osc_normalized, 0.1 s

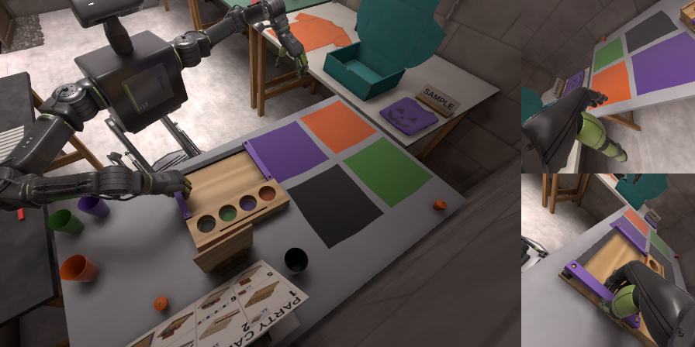R 437 -167 55, -2 1 -100, 15 99 0, 16, tips 16 32 124, 20 64 126, 4 62 125, -12 60 121, -28 60 109. L 367 473 165, 0 -1 -100, -100 -9 0, 96, tips 15 12 123, 21 -106 124, 4 -106 125, -13 -107 122, -28 -104 102. Base. Camera 885 -260 725, -37 41 -83, 73 69 1

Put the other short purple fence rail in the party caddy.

[-0.001, 0.002, -0.016, 0.000, 0.000, 0.000, 0.98, 0.000, 0.000, 0.000, 0.000, 0.000, 0.000, 0.000, 0.000, 0.000, 0.000, 0.000, 0.000, 0.000, 0.000, 0.000, 0.000, 0.000, 0.000, 0.000, 0.000, 0.000, -1.00, 0.000, 0.000, 0.000, 0.000, 0.000, 0.000, 0.000, 0.000, 0.000, 0.000, 0.000, 0.000, 0.000, 0.000, 0.000, 0.000, 0.000, 0.000]
